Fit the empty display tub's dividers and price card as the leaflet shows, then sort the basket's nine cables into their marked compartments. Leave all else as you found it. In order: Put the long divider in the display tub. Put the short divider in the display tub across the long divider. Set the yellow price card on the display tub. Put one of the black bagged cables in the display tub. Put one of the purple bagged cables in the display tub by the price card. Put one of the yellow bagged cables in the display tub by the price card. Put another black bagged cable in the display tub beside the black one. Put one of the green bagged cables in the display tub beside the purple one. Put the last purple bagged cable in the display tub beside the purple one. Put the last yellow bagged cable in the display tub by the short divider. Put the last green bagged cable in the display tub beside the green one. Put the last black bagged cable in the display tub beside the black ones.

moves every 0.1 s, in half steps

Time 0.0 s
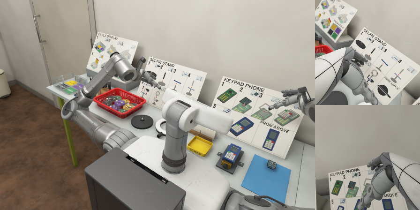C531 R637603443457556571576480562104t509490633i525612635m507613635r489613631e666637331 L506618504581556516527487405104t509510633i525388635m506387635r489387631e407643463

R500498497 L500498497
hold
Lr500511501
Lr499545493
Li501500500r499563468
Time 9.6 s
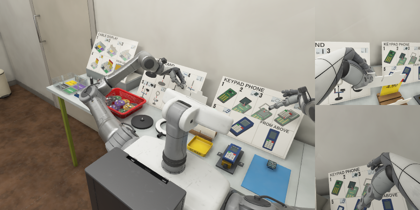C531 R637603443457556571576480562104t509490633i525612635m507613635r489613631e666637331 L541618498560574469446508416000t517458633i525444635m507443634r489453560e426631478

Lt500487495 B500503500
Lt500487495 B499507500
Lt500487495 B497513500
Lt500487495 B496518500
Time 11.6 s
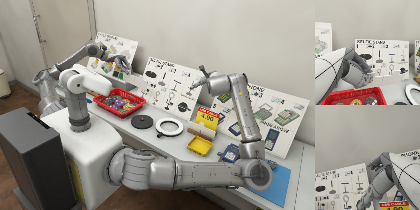C531 R557603484457556571576480562104t509490633i525612635m507613635r489613631e585637372 L461618539560574469446508416000t517458633i525444635m507443635r489453560e345631520

Lt500487495 B486577500
Lt500487495 B486577500
Lt500487495 B486578500
Lt500487495 B486577500
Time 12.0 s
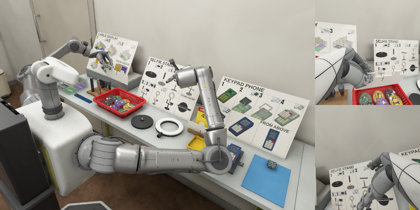C531 R528603499457556571576480562104t509490633i525612635m507613635r489613631e556637387 L432618554560574469446508416000t517458633i525444635m507443635r489453560e316631535

Lt500487496 B486576500
Lt500487496 B487575500
Lt500487495 B487574500
Lt500487495 B487572500
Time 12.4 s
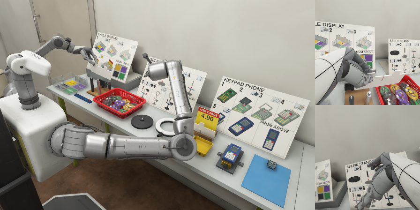C531 R499603514457556571576480562104t509490633i525612635m507613635r489613631e528637402 L403618569560574469446508416000t517458634i525444635m507443635r489453560e288631549

Lt500487495 B488569500
Lt500487495 B489566500
Lt499487495 B489564500
Lt499487495 B489560500
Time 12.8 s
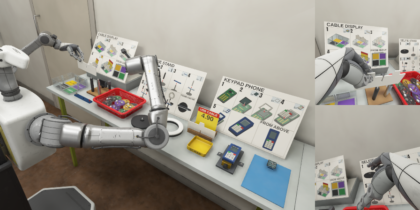C531 R474603527457556571576480562104t509490633i525612635m507613635r489613631e503637415 L378618582560574469446508416000t517458633i525444635m507443635r489453560e263631562

Lt499487495 B490556500
Lt499487495 B491552500
Lt499487496i499507498 B491548500
Lt499487496 B492544500
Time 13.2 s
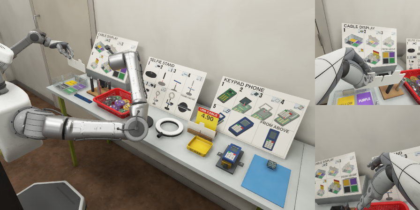C531 R454603537457556571576480562104t509490633i525612635m507613635r489613631e483637425 L358618592560574469446508416000t517458634i525443635m507443635r489453560e243631572

Lt499487495 B493539500
Lt499487495 B494534499
Lt499487495i498506497 B495529499
Lt499487495 B496524500
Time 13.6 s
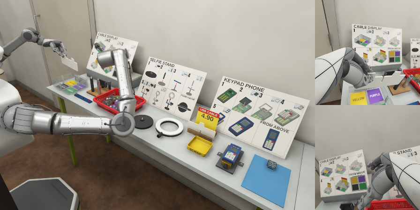C531 R441603544457556571576480562104t509490633i525612635m507613635r489613631e470637432 L345618599560574469446508416000t517458634i526444636m507443635r489453560e230631579

Lt499487495 B497519500
Lt499487495 B497513500
Lt499487495 B498508500
Lt499487495
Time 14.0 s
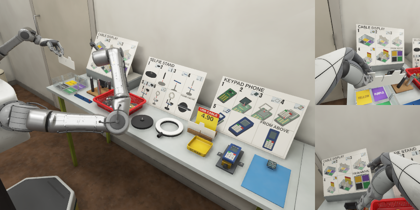C531 R436603547457556571576480562104t509490633i525612635m507613635r489613631e464637435 L340618602560574469446508416000t517458633i525443635m507443635r489453560e224631582

Lt499487495
Lt499487495
Lt499487495
Lt499487495
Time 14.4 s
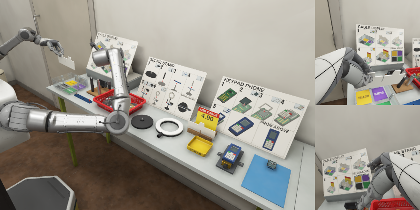C531 R436603547457556571576480562104t509490633i525612635m507613635r489613631e464637435 L340618602560574469446508416000t517458633i525443635m507443635r489453560e224631582

Lt499487495
Lt499487495
Lt499487495
Lt499487495
Lt499487495
L500500497t499487495
L500516497t499487495
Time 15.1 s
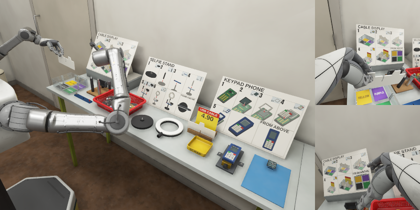C531 R436603546457556571576480562104t509490633i525612635m507613635r489613631e464637435 L340618602560574469446508416000t517458633i525443635m507443635r489453560e224631582

L499540496499500496500t499487496
L499568496499500493500t499487496
L500588494500500492500t499487495
L500584494499500493500t499487495
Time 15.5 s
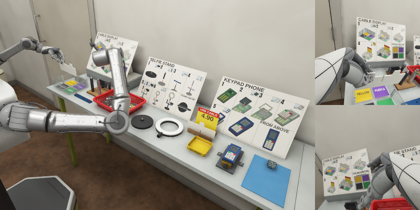C531 R436603546457556571576480562104t509490633i525612635m507613635r489613631e464637435 L340633601563571468446511416000t517458634i525443635m507443635r489453560e220639579

L500566494497500494500t499487495
L499536496t499487495
Lt499487495
Lt499487495
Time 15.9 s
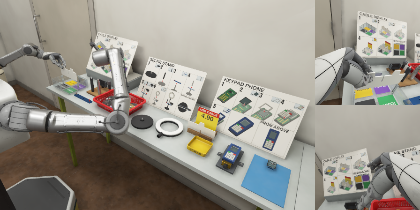C531 R436603547457556571576480562104t509490633i525612635m507613635r489613631e464637435 L340640601565569468447511416000t517458634i525443635m507443635r489453560e217645576

Lt499487495
Lt499487495
L503504497500500503500t499487495
L504510496499498504500t499487495
L503510494497498503500t499487495
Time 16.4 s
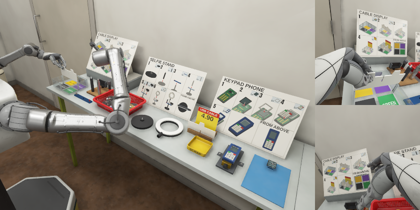C531 R436603547457556571576480562104t509490633i525612635m507613635r489613631e464637435 L341641601563570467447509416000t517458634i525443635m507443635r489453560e218645577

L500506497t499487495
L500504500t499487495
L500502500t499487495
L500502497t499487496
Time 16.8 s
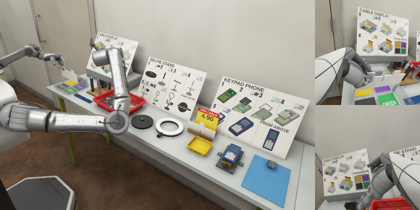C531 R436603546457556571576480562104t509490633i525612635m507613635r489613631e464637435 L341643601563570467447508416000t517458633i525443635m507443635r489453560e218645577

L497502494t499487496
Lt499487495
L499500499t499487495
L500504500t499487495
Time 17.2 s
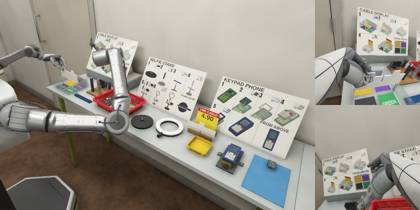C531 R436603546457556571576480562104t509490633i525612635m507613635r489613631e464637435 L341643600563570467447508416000t517458634i525443635m507443635r489453560e218646577

L500508497t499487495
L500506497t499487495
Lt499487495
Lt499487495
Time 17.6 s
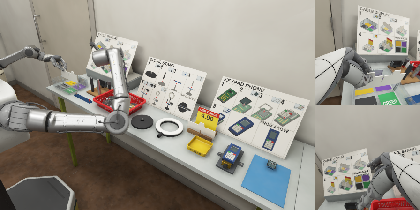C531 R436603547457556571576480562104t509490633i525612635m507613635r489613631e464637435 L341645601563570467447508416000t517457634i525443635m507443635r489453560e218646576

Lt499487495
L500500497t498488495
L500512497t498487496
L501526496t498487496
L501538496501500501500t498487496
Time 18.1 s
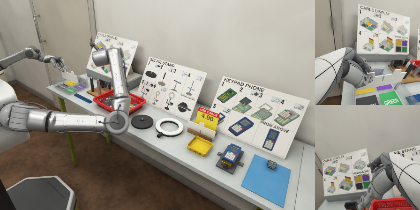C531 R436603547457556571576480562104t509490633i525612635m507613635r489613631e464637435 L340646601563570467447508416000t517458634i525443635m507443635r489453560e217648576

L503544497t498487495
L503542497t498488495
L500538497t498488495
L499532499t498488495
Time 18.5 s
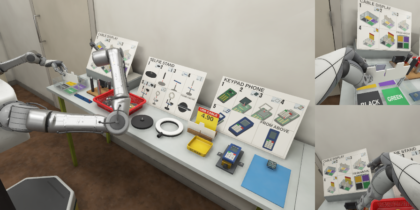C531 R436603546457556571576480562104t509490633i525612635m507613635r489613631e464637435 L341655600563571467447509416000t517457633i526443635m507443635r489453560e216652574

L499524499t498488496
L500514500t498488496
Lt498488496
Lt498488496
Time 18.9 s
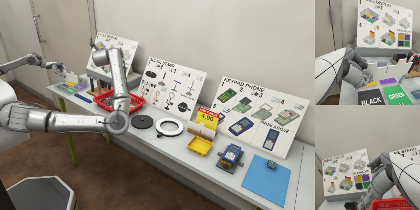C531 R436603546457556571576480562104t509490633i525612635m507613635r489613631e464637435 L341658601563571468447509416000t517457633i526443635m507443635r489453560e216653574

Lt498488496
Lt498490497i499506498m499505498
Lt499496499i500502499m500502499
Lt500500499i500499500m500499500
L500500497t500500499
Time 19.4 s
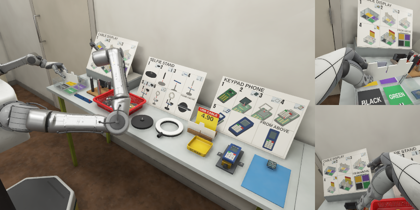C531 R436603546457556571576480562104t509490633i525612635m507613635r489613631e464637435 L341658601563571468447508416000t517458634i526443635m507443635r489453560e216653574

Lt500500499i500499500m500499500
Lt500501500i500499500m500499500
Lt500502500i500497500m500497500
Lt499505500i500493500m500493500r500501502
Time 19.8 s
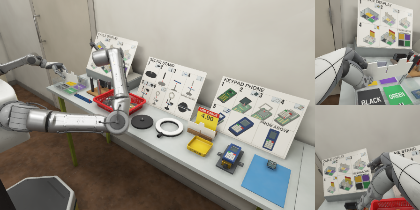C531 R436603546457556571576480562104t509490633i525612635m507613635r489613631e464637435 L341658600563571468447508416005t517461633i526440635m507440635r489453560e216653574

Lt499505501r500501505
Lr500501506
L499496499t500501501i500498500m500498500r500501506
L499488499r500501505
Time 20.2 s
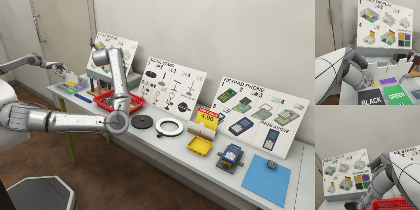C531 R436603547457556571576480562104t509490633i525612635m507613635r489613631e464637435 L341658601563571468447508416015t516465634i526434635m507434635r489455568e216653574

L499476499r500502504
L497468497499502501500
L496464499
L497466500r500500501
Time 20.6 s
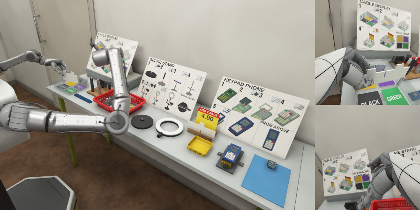C531 R436603547457556571576480562104t509490633i525612635m507613635r489613631e464637435 L340651601562571467446507416015t516465634i526434635m507434635r489457571e217650575

L499472499
L499482499
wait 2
L500498497
Lt500498500i500501500m500501500
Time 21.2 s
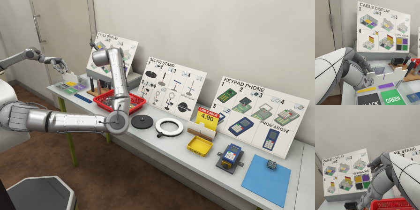C531 R436603547457556571576480562104t509490633i525612635m507613635r489613631e464637435 L340649601562571467446507416015t516465634i526434635m507434635r489457571e217648576

Lt501495500i500505500m500504500
Lt501495500
Lt501495500i500505500m500504500
Lt501495500i500505500m500504500
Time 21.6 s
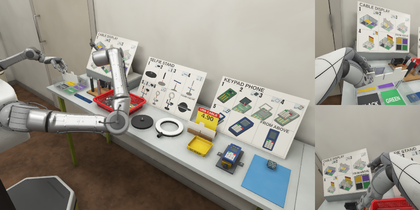C531 R436603547457556571576480562104t509490633i525612635m507613635r489613631e464637435 L340649601562571467446507416004t517459634i526439635m507438635r489457571e217648576

Lt501496500i500505500m500504500
Li500505500m500504500
Lt500500499i499500499m500505500
Lt501494498i499503498m500501499
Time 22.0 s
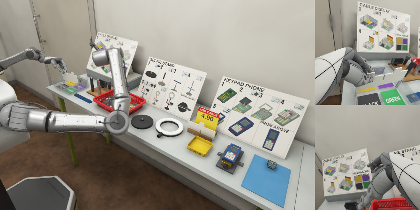C531 R436603547457556571576480562104t509490633i525612635m507613635r489613631e464637435 L340649601562571467446507416001t517459635i526442636m507442636r489457571e217648576

Lt501487496i498506498m499503498r500500497
Lt502481493i498508497m499505496
L500494497501500501500t502483494i498509497m499506497r500500497
L501488496504500504500t501484494r500500497
